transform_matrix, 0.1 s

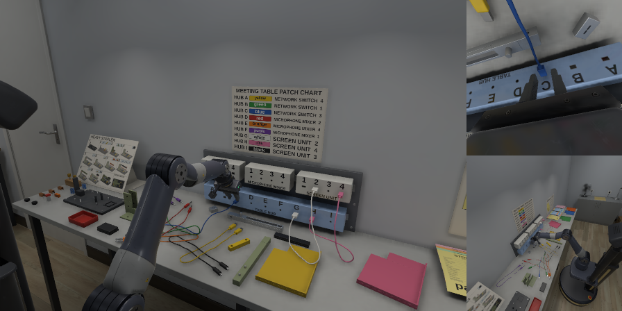R 749 37 88, 57 0 -82, -1 100 0, 30. Base. Camera -263 -494 640, 85 44 -29, 46 -89 -1
matrix: -0.824 -0.014 0.566 0.749 -0.014 1.000 0.004 0.037 -0.566 -0.004 -0.824 0.088; gripper: 0.030
base: 0.000 0.000 0.000

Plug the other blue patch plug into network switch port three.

matrix: -0.817 -0.170 0.550 0.723 -0.143 0.985 0.092 0.062 -0.558 -0.003 -0.830 0.114
